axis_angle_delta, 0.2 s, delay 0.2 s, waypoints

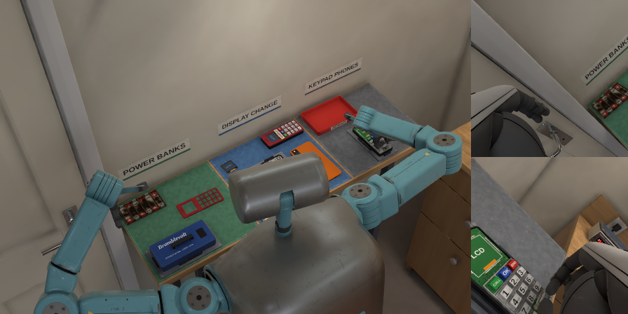R 366 -626 38, -3 -5 -100, -1 -100 5, 2, tips 18 34 106, 19 57 108, 6 44 63. L 413 299 324, 0 0 -100, -100 0 0, 96, tips 15 12 123, 21 -106 124, 4 -106 125. Base. Camera -582 491 1551, 58 -33 -74, -53 -84 -4

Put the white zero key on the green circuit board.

right position: -0.3 0.2 -1.0; rotation: 0.08 0.60 -0.79 2.8; gripper: 0.0; thumb: 0.1 0.5 -0.3; index: 0.1 -0.4 -0.2; middle: 0.0 0.0 0.0
left position: 0.0 0.0 0.0
base: 0.0 -0.1 0.0
